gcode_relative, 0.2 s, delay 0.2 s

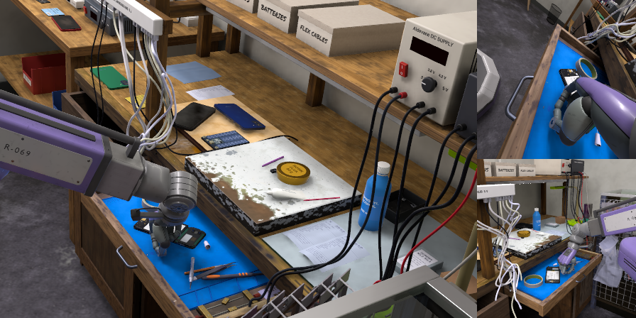R 426 290 -3, 5 -13 -99, -48 87 -14, 0, tips 17 41 103, 20 52 101, 7 33 78, -9 29 70, -18 31 63. Camera 773 -900 934, -14 87 -48, 97 21 10

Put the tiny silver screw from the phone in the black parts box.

G91 G1 X-3.4 Y-3.8 Z3.6 A0.5 B0.8 C2.7 S0.0
M100 (thumb) 0.1 -3.7 1.3
M100 (index) -1.1 5.9 1.7
M100 (middle) -1.0 2.5 5.8
M100 (ring) 0.0 0.0 1.5
M100 (little) -0.9 2.0 3.0
